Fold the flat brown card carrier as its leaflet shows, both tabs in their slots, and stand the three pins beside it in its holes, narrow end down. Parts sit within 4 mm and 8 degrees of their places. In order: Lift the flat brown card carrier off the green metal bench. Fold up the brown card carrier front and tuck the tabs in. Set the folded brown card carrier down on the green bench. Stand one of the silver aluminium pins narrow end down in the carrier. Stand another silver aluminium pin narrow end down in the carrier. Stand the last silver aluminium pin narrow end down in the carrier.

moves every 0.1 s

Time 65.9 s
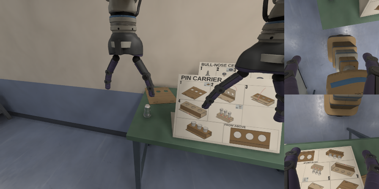C530 R559540300500600500405500532126t500426646i500574647e559485243 L489535320500600500595500468126t500575646i500426647e455480272 E519529

R500499498 L500499499
R500498498 L500497498
R500494498e501495500 L499493498e498494500
R500488498e502488499 L499488498e497488500
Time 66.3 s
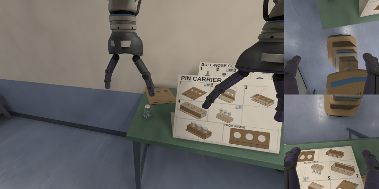C530 R560540300500600500405500532126t500426646i500574647e559486243 L489535320500600500595500468126t500575646i500426647e454481271 E519529

R499481498e502482499 L500483498e499483502
R499477499e500479499 L500478498e501480501
R500473499e498477499 L500472497501500499500e501477498
R500472498e496478499 L499468496e500477495
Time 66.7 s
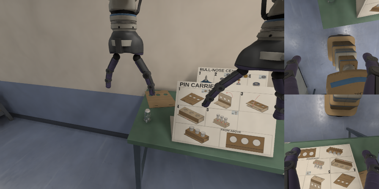C530 R560539301500600500405500532126t500426646i500574647e559486243 L489534321501600501595500468126t500575646i500426647e454481271 E519529

R500473498e497478499 L499469496e499477496
R500474499e500477499 L499470497501500500500e500476496
R500476499e501478500 L499473498e500477498
R500476499e501478501 L499473498e501477498
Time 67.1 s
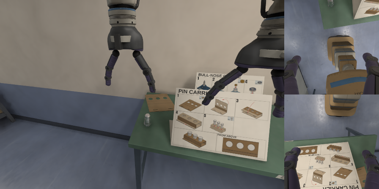C530 R560538302500600500405500532126t500426646i500574647e559485243 L489532321502600502595499468126t500575646i500426647e454480270 E519529

R500475499e502477499 L499473497500500500500e500477498
R500475499e501477499 L499472497501500500500e500477498
R500476498e501478501 L499473497e501477498
R500475499e501477500 L500472497e501477498
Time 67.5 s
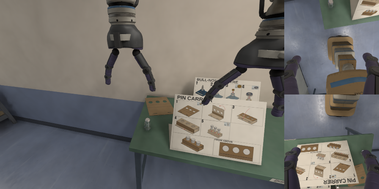C530 R560538303500600500405500532126t500426646i500574647e560484243 L489532321502600503595499468126t500575646i500426647e454479270 E519529

R500475499e501478501 L500473498e501477499
R500476499e500479501 L499474498e501478500
R500476499e500479502 L499474498500500501500e501478500
R500475498e500478501 L499474498e501477499
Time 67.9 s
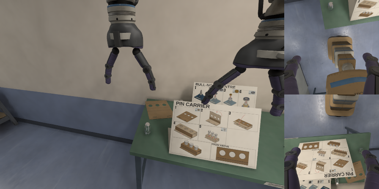C530 R561539304500600500405500532126t500426646i500574647e560484243 L489531321502600504595499468126t500575646i500426647e454479270 E519529

R500476498e500478501 L500475498500500501500e501478500
R500476499e500478501 L500474498500500500500e501478500
R500479499e500479503 L499477498e501478502
R500484499e503482503 L499483498e499481504
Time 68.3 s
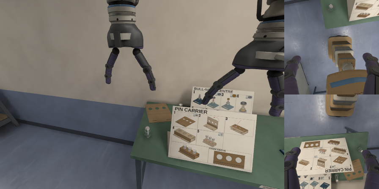C530 R561539304500600500405500532126t500426646i500574647e561484243 L489531321502600504595499468126t500575646i500426647e454479270 E519529

R500489499e503488502 L500488498e500488503
L500494498
hold
hold
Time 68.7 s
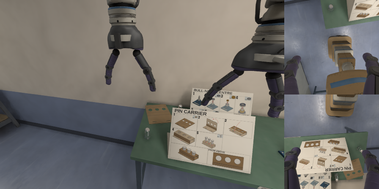C530 R561540304500600500405500532126t500426646i500574647e562484243 L489532321502600504595500468126t500575646i500426647e453479270 E519529

R499498498
hold
hold
B505499495
B513497487
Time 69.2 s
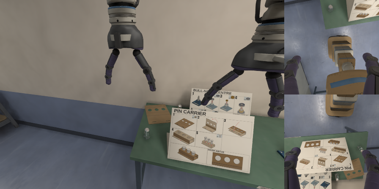C530 R561540305500600500405500532126t500426646i500574647e562484244 L490531322502600504595499468126t500575646i500426647e453479270 E519529

B521495479
B529493471
B535491465
B539490461
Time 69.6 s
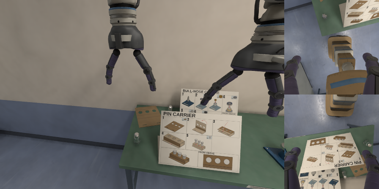C530 R561540305500600500405500532126t500426646i500574647e562484244 L490532322502600504595499468126t500575646i500426647e454479271 E519529

B541489459
B539490460
B536491463
B531492469
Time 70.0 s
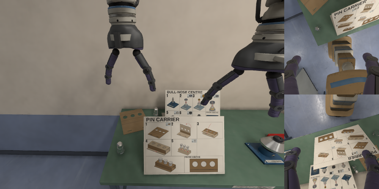C530 R561540304500600500405500532126t500426646i500574647e561484242 L489532321502600504595500468126t500575646i500426647e453478269 E519529

B524494476
B516496485
B507498493
B506500494
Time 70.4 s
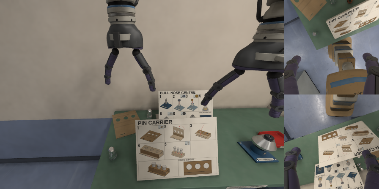C530 R561540304500600500405500532126t500426646i500574647e561483242 L489531321502600504595500468126t500575646i500426647e452478269 E519529

B513501487
B522501479
B528500472
B534500466
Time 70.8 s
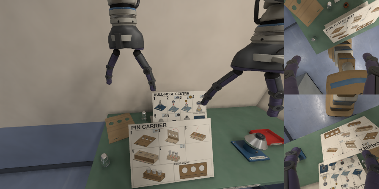C530 R561540305500600499405500532126t500426646i500574647e561484243 L490532322502600504595499468126t500575646i500426647e453479269 E519529

B538500462
B541500459
B540500460
B538500463
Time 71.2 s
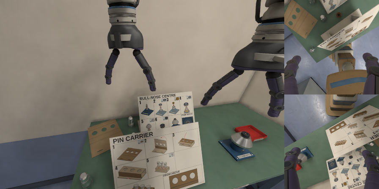C530 R561540304500600500405500532126t500426646i500574647e561484242 L489532321502600504595500468126t500575646i500426647e452479268 E519529

B532500469
B525500475
B516500483
B508500492
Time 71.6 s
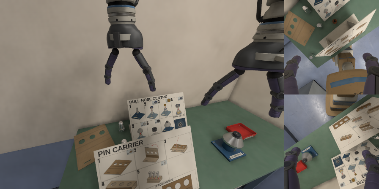C530 R561540304500600500405500532126t500426646i500574647e561483241 L489532321502600504595500468126t500575646i500426647e452478268 E519529

hold
hold
hold
hold
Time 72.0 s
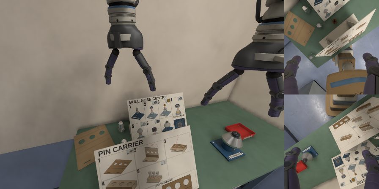C530 R561540304500600500405500532126t500426646i500574647e562484243 L489532321502600504595500468126t500575646i500426647e453479270 E519529

hold
hold
hold
hold
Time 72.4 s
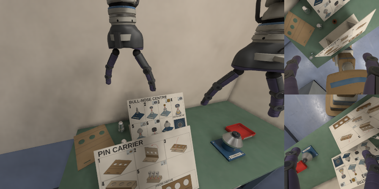C530 R561540304500600500405500532126t500426646i500574647e562484243 L489532321502600504595500468126t500575646i500426647e453479270 E519529

hold
hold
hold
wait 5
R500500499502499501500t500504500i500496500 L497502500500497499500t500496500i500505500
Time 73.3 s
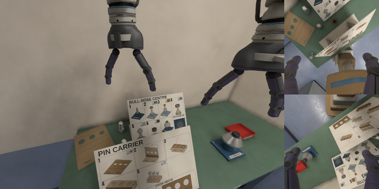C530 R561540304500600500405500531126t500426646i500574647e562484243 L489532321502600504595499469126t500574646i500426647e453479270 E519529

R500501498505497502500t500512500i500488500 L493506502499494499500t500488500i500512500
R500503497509494503500t500512500 L488511504498489498500t500488500i500512500
R500503496513492503500t500510499i500490499 L485515506498485497500t500490500i500511500
R500503497515491504500t500507500i500490500 L483517508498482496500t500493500i500511500
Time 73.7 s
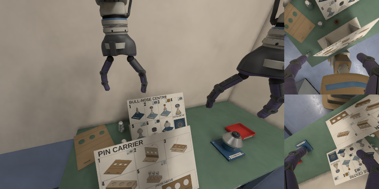C530 R561542304496599511403494524106t500439646i500561647e575482239 L485536323505600502598496482106t500562646i500439647e446479276 E519529

R500502497517490505500t500505500i500489500 L481518508497481496500t500495500i500511500
R499503497517490505500t500505500i500488500 L480518508497481496500t500495500i500511500
R499503497517491505500t500506500i500489500 L480519508497481496500t500494499i500511498e467510519
R500503497516491505500t500507500i500488500 L480518508497481496500t500493500i500511494
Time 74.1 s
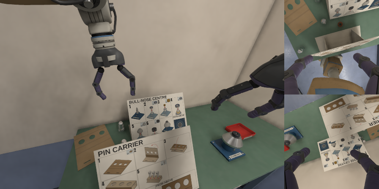C530 R560543304485592536402482506083t500447646i500546647e597485231 L476545328511599500598489514082t500553646i500455646e431483285 E519529

R500503497516490505500t500508500i500488500 L480518508497481496500t500492500i500512489
R499504497516490505500t500508500i500488500 L481518508497481496500t500492499i500513486
R499504497516490505500t500508500i500495500 L481518508498481496500t500492495i500511489
R500504497516490505500t500508500i500496500 L481518508498481496500t500492492i500503494
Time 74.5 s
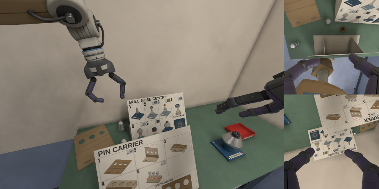C530 R560545304473580553404476487062t500457646i500535647e613492224 L469553332517598500590484541056t500542643i500470631e418488291 E519529

R500505497517490505500t500508500 L480519508497481496500t500491489i500502498
R501505498516491505500t500502500i500495499 L481518508497481496500t500488489i500502500
R501505498516490505500t500510498i500482496 L481518508498481496500t500490492
R500505498516490505500t500503499i500496499 L481518508498481496500t500495500i500504499
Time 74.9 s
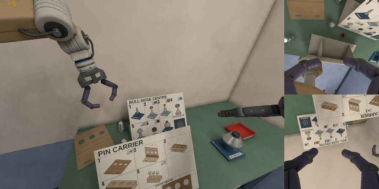C530 R560547304459564565409475467043t500466645i500525645e625503219 L461562336523597501574481564041t500529631i500472631e406496295 E519529

R500505498517490505500t500513498i500488497e523532486 L480519508497481496500t500498503i500512495
R500504498516491505500t500500501i500509502 L481518508497481496500t500504501i500499500
R500504498516490505500 L481518508498481496500t500501496i500497501
R500505498516490505500t500495501i500510502 L481518508498480497500t500499496
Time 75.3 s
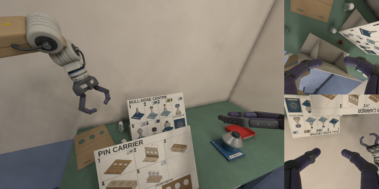C530 R560549304447547571415478452043t500469646i500528646e634517213 L454569339528596504555480581040t500531632i500475630e396505296 E519529

R500506499516490505500 L482517507497481497500
R500505499517490505500 L483516507497481497500t500497499i500500501
R500505499517490505500 L483516507497481498500t500499500i500499500
R500505498517490505500 L484515506498481499500
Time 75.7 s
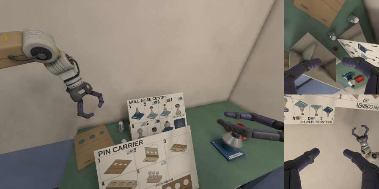C530 R559551304433524571426486434050t500466646i500533646e639531209 L446577343531595508527483595039t500528630i500473631e389512296 E519529

R501505499517490505500 L484514506498480499500
R501505499516490505500 L485513506497480499500
R500505499515491504500 L487513506497481499500
R500503499512494503500 L488512505497481500500
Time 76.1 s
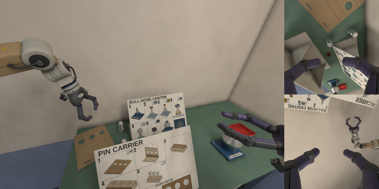C530 R559553304423505564436498423050t500466646i500533646e640539209 L440583347529595513498487599040t500528630i500472630e385517296 E519529

R500502499508496503500 L488512505497481500500
L487511504497481500500
L487511505497480500500
L488511505497481501500
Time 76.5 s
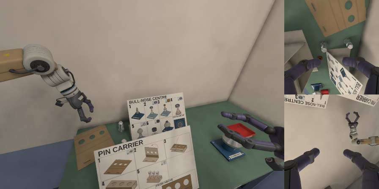C530 R559553304422500562438500422050t500466646i500533646e640541211 L435589349525595516471492595040t500528630i500472630e384521296 E519529

L488512505496480501500
L489511505496481501500
L488511505497481500500e502502503
L488511505497481500500e502500502
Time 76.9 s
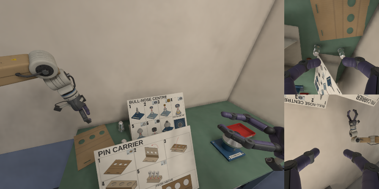C530 R559553304422500562438500422050t500466646i500533646e640541211 L430594352520596517446497584040t500528630i500472630e384522297 E519529

L488511504497480501500e503502504
L488511504497480501500e503504505
L488511505497480500500
L488511505497481500500
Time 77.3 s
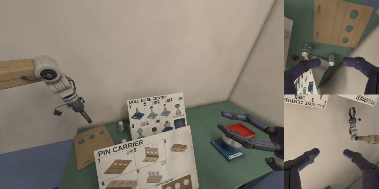C530 R559553304422500562438500422050t500466646i500533646e640541211 L425598354516597517426500567040t500528630i500472630e384524298 E519529

L488511505497481501500
L488511505497481501500
L489511505497481501500
L488511505497481500500
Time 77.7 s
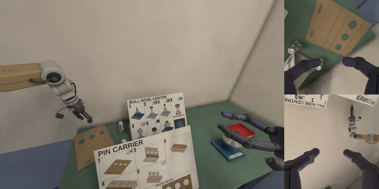C530 R559553304422500562438500422050t500466646i500533646e640541211 L420605357510598515409503541040t500528630i500472630e386526300 E519529

L488511505497480500500
L488511505497481500500
L489511505497481501500
L488511505497481501500
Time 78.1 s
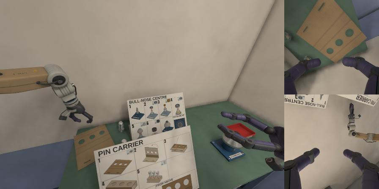C530 R559553304422500562438500422050t500466646i500533646e640541211 L414610359506599512401504514040t500528630i500472630e388528303 E519529

L489511505497481501500
L488511505497481500500e511503510
L488511506497481500500e512502510
L488511505497481500500
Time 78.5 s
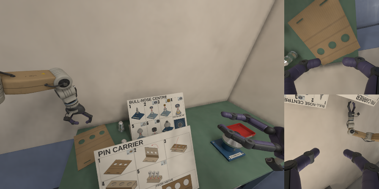C530 R559553304422500562438500422050t500466646i500533646e640541211 L409615362503600508401504486040t500528630i500472630e391529306 E519529

L489511505497481501500
L488511505497480501500
L488511505497480501500
L488510505497481500500
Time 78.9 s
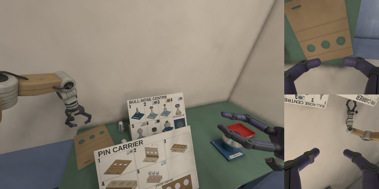C530 R559553304422500562438500422050t500466646i500533646e640541210 L404621364500600503409502458040t500528630i500472630e396533310 E519529

L489509505497483500500
L492507503498487500500
L495504502499491501500
L498501500
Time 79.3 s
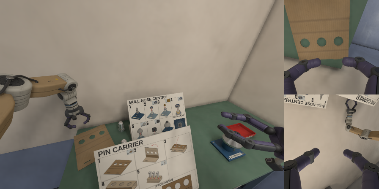C530 R559553304422500562438500422050t500466646i500533646e640541210 L401624366500600500417500444040t500528630i500472630e400536314 E519529

hold
L500499498
hold
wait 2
R500498498 L500498497
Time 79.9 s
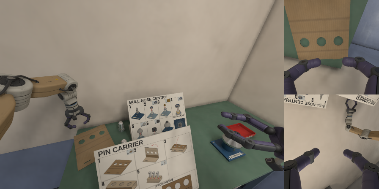C530 R559553304422500562438500422050t500466646i500533646e640541210 L401624366500600500418500443040t500528630i500472630e401537314 E519529

L500497497
hold
R500498498
hold
hold
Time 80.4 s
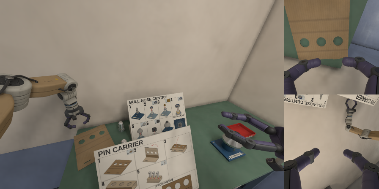C530 R559553304422500562438500422050t500466646i500533646e640541210 L401624366500600500418500443040t500528630i500472630e400536314 E519529

L501505498500499500500
L502514498
L503528499
L503539499e509531506
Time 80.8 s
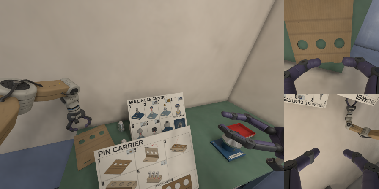C530 R559553304422500562438500422050t500466646i500533646e640541210 L402630366500600500418500443040t500528630i500472630e401540315 E519529

L503545499500499500500e512536507
L502544499
L502538499
L502529499
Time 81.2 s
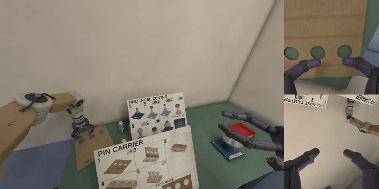C530 R559553304422500562438500422050t500466646i500533646e640541210 L403650366500600499419499442040t500528630i500472630e406553317 E519529

L501525498
L500521498
L500514498
L500508499
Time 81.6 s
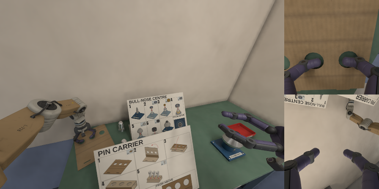C530 R559553304422500562438500422050t500466646i500533646e640541210 L403658366500600499419499442040t500528630i500472630e410561317 E519529

L500503499
Li500500501
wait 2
Lt500495500i500504501
hold
